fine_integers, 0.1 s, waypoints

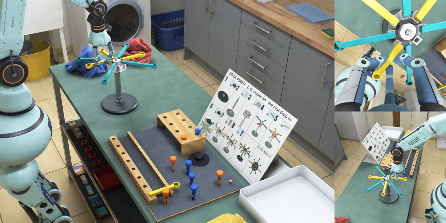R 375 44 258, 3 3 -100, 19 -98 -3, 19, tips 0 -16 147, 14 10 146, -18 8 147. Base. Camera -159 -1608 1158, 38 73 -56, 89 -46 0
37482,4354,25795,-30977,-2962,-447,1900,0,-1584,14683,1446,972,14602,-1767,762,14690,0,0,0

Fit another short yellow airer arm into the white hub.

37436,4379,25790,-30977,-2964,-438,1736,0,-842,14326,2117,936,14809,-1408,1354,14590,2,-52,0
